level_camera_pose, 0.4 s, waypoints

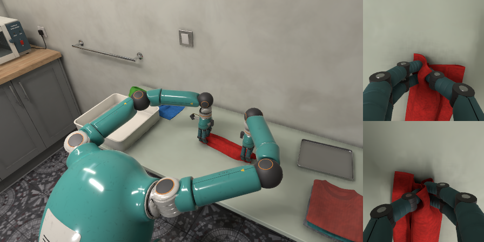R 254 879 833, 0 100 0, -57 0 -82, 0, tips 0 -7 145, 12 8 146, -12 12 146. L 68 878 970, 0 100 0, 56 0 83, 0, tips 0 6 146, 12 -9 147, -12 -11 147. Base. Camera 899, -4 61 79, 100 6 0
R563720458500600500443500418000t500500500i500500500m500500500 L517719492500600500556500583000t500500500i500500500m500500500 B500500500

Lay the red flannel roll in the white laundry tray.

R563710458506599509443511418000t500515492i500489495m500489496 L516710491505599509556490583000t500482490i500512494m500515493
